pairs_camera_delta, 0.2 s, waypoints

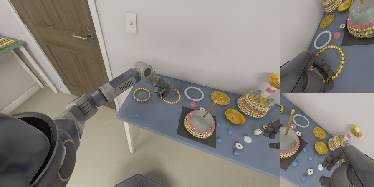R 439 154 413, 0 65 76, 36 -71 60, 19, tips 15 30 125, 24 64 125, 7 64 125, -10 40 66, -21 39 60. L 125 11 727, 0 65 76, -95 24 -20, 7, tips 14 -35 124, 24 -56 126, 6 -58 125, -10 -42 56, -22 -42 51. Base. Camera 630, 0 -65 -76

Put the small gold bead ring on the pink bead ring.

R: position x=+0 y=+0 z=+0 grip=-1 thumb thumb_x=+0 thumb_y=+1 thumb_z=+0 index index_x=+0 index_y=+0 index_z=+0 middle middle_x=+0 middle_y=+0 middle_z=+0 ring ring_x=+0 ring_y=+0 ring_z=+0 little little_x=+0 little_y=+0 little_z=+0 | L: position x=+16 y=-10 z=-37 rotation rx=+0.0 ry=+3.8 rz=+3.8 grip=-7 thumb thumb_x=+3 thumb_y=-18 thumb_z=-7 index index_x=-2 index_y=+11 index_z=-4 middle middle_x=+0 middle_y=+7 middle_z=-4 ring ring_x=+0 ring_y=+0 ring_z=+0 little little_x=+0 little_y=+0 little_z=+0 | base forward=+0 left=+0 turn_left=+0.0
